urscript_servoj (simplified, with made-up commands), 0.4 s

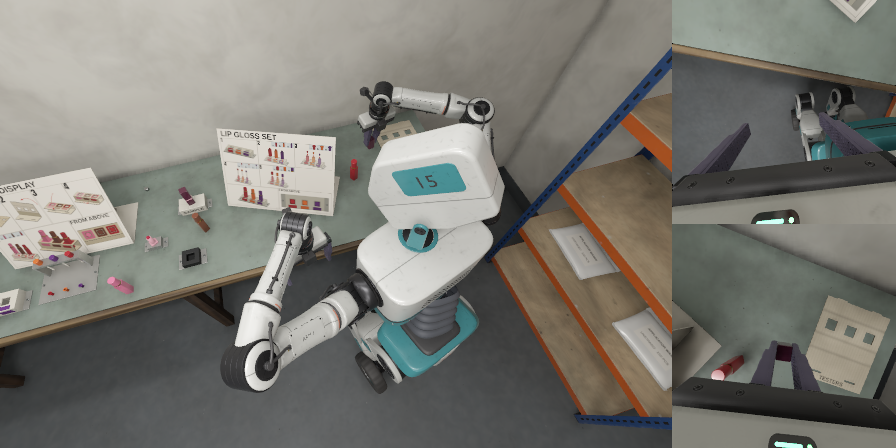R joints 116 39 -104 85 -80 86 -130, 561 -232 903, 21 -2 -98, -11 -99 0, 25. L joints 17 130 21 139 144 -83 48, 220 261 947, 0 0 -100, 0 -100 0, 128. Torso joints 199. Base. Camera -147 365 1836, 43 -25 -86, -56 -83 -4
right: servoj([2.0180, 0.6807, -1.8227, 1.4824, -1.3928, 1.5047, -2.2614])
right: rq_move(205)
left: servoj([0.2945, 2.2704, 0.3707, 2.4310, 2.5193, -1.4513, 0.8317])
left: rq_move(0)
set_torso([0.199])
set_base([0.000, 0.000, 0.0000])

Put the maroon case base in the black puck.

right: rq_move(255)
left: servoj([0.2925, 2.2721, 0.3725, 2.4305, 2.5205, -1.4498, 0.8316])
set_base([0.000, 0.000, -0.0460])
